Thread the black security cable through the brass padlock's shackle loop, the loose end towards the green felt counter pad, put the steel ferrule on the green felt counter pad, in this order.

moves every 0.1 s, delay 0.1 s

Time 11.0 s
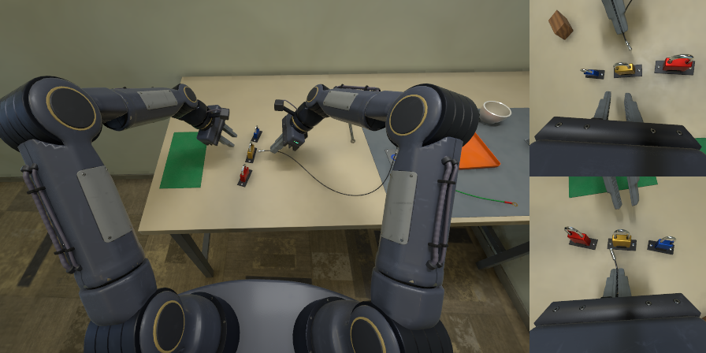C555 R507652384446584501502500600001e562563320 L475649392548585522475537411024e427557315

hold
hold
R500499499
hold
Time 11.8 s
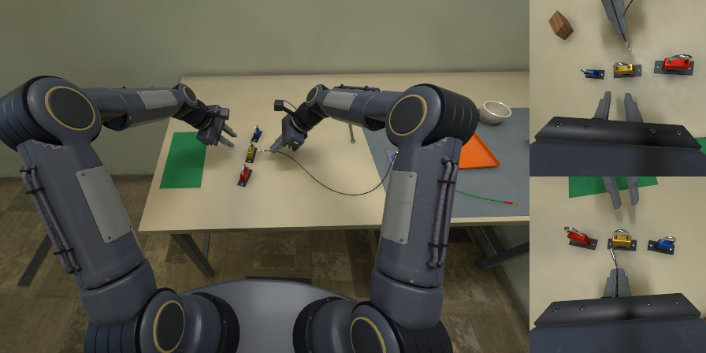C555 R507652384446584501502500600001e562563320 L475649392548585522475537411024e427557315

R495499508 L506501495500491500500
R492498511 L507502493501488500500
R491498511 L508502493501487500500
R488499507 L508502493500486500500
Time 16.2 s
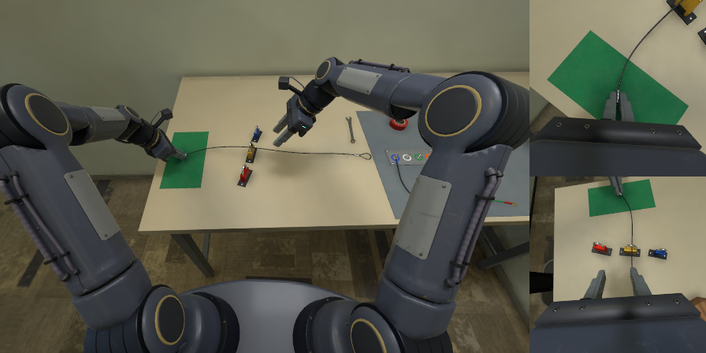C555 R509631378446584501502501600044e565551309 L431661385537589526557500418006e418558311

hold
L501499499
hold
hold
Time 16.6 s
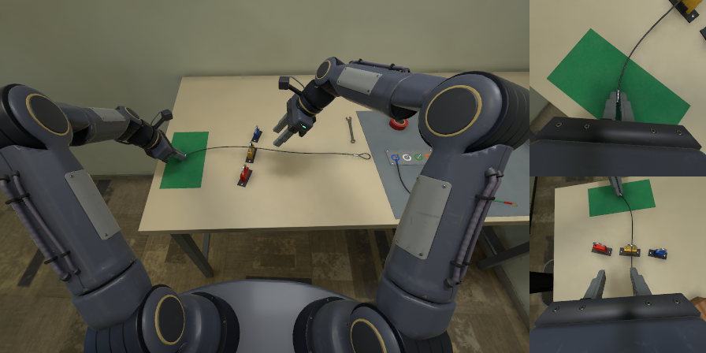C555 R509631378446584501502501600044e565551309 L431661385537589526557500418006e418558311

hold
hold
L501499500
hold
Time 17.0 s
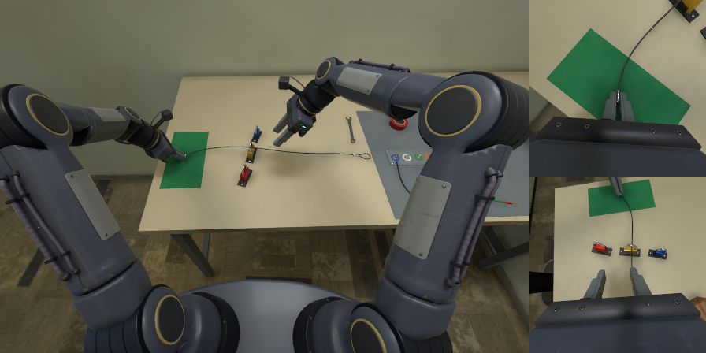C555 R509631378446584501502501600044e565551309 L431661385537589526557500418006e418558311

L501499499
hold
L501499499500500500528
hold
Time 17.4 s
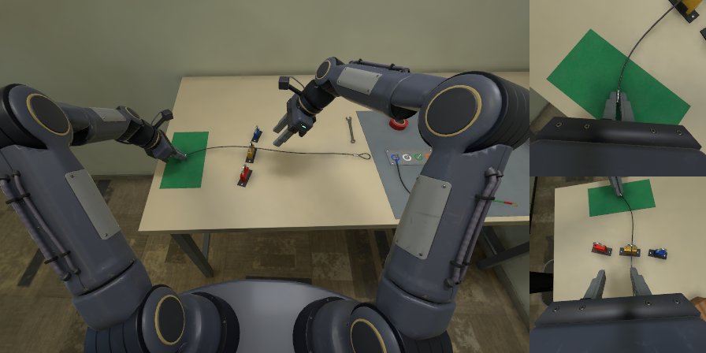C555 R509631378446584501502501600044e565551309 L431661385537589526557500418006e418558311

hold
L500499499
hold
hold
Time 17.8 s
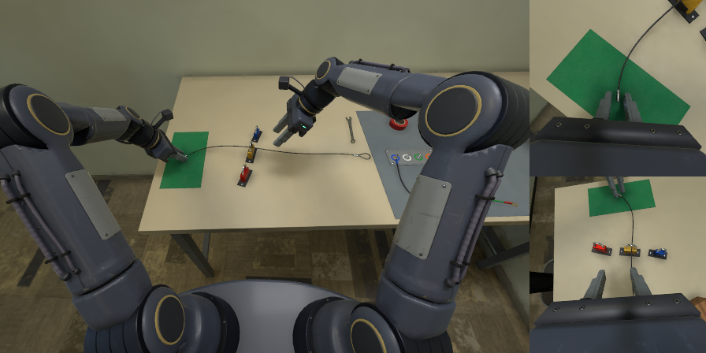C555 R509631378446584501502501600044e565551309 L431661385537589526557500418034e418558311

L500498499
L500492499
L501485498
L502476493
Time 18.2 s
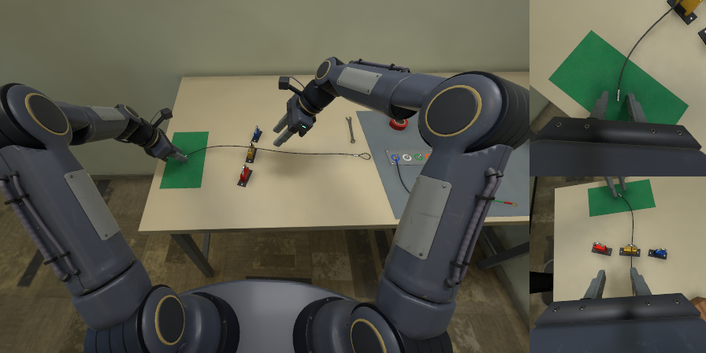C555 R509631378446584501502501600044e565551309 L431658385537589526557500418034e419556309

L503470487
L505467480
L505469475
L505474477
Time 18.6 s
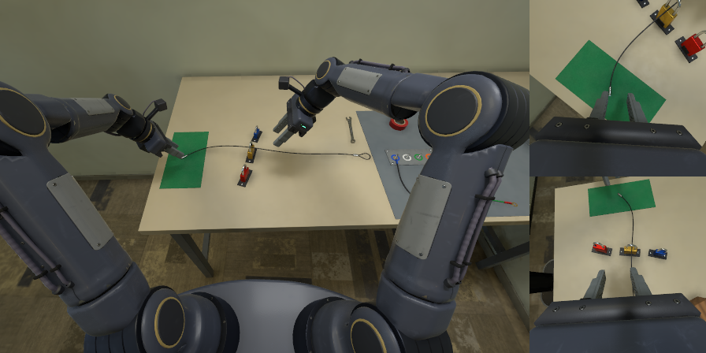C555 R509631378446584501502501600044e565551309 L432646378537589526557501418034e420547299

L504479482
L503489490
hold
hold
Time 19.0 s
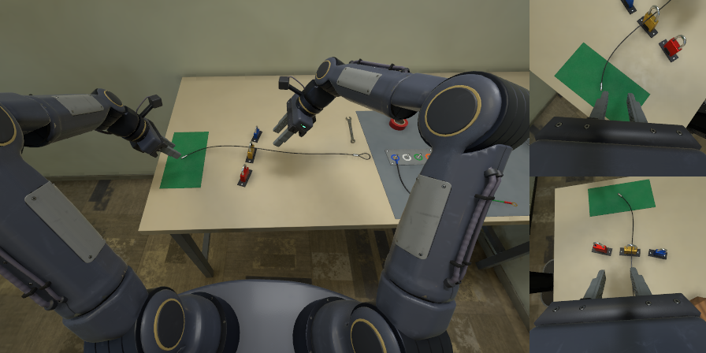C555 R509631378446584501502501600044e565551309 L433640373537589526557500418034e421543293

hold
hold
hold
hold
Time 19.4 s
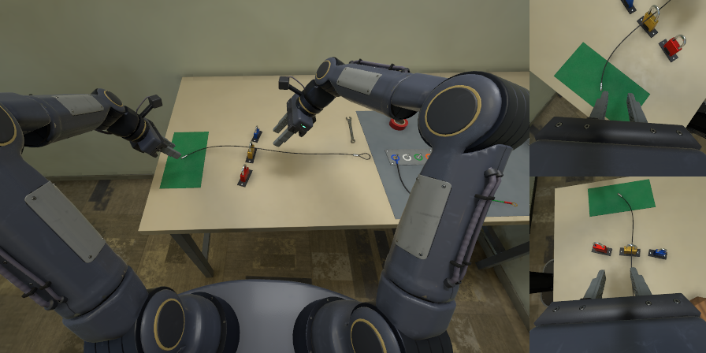C555 R509631378446584501502501600044e565551309 L433640373537589526557500418034e421543293

hold
hold
hold
hold
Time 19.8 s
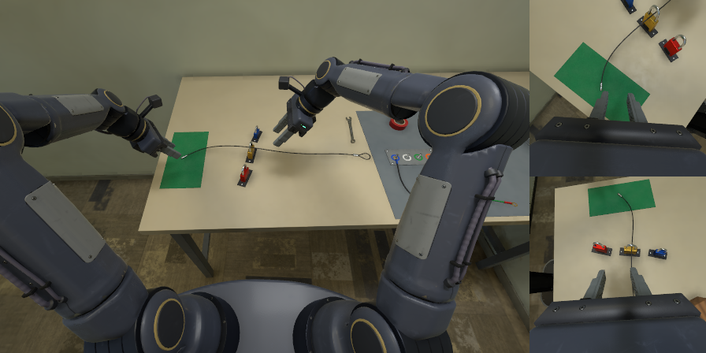C555 R509631378446584501502501600044e565551309 L433640373537589526557500418034e421543293

hold
hold
hold
hold
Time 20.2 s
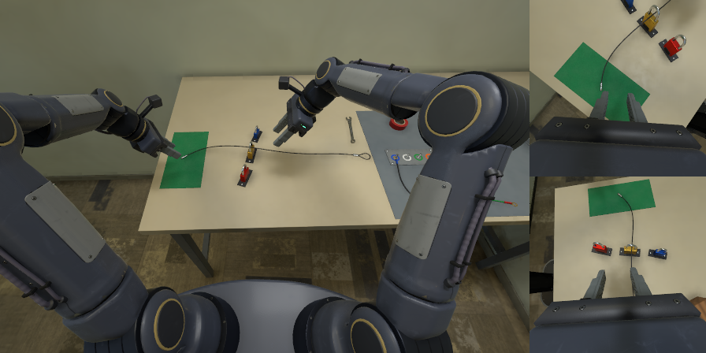C555 R509631378446584501502501600044e565551309 L433640373537589526557500418034e421543293

hold
hold
hold
hold
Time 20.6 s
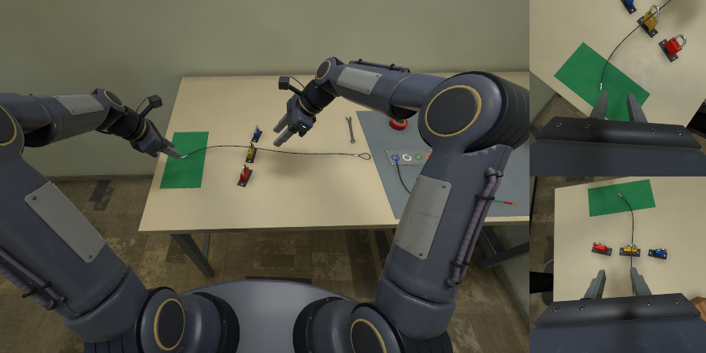C555 R509631378446584501502501600044e565551309 L433640373537589526557500418034e421543293

done
